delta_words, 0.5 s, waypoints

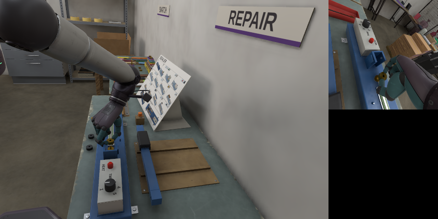R -152 421 546, 0 100 0, -54 0 -84, 10, tips 18 29 106, 18 64 108, 6 45 63, -10 42 56, -22 42 51. Base. Camera 511, 4 45 89, 100 -8 0

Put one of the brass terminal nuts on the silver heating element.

R down 10 near 1 tipaway 0 close 10t500505498i501493496m500499500r500500500l501499501 B500500500
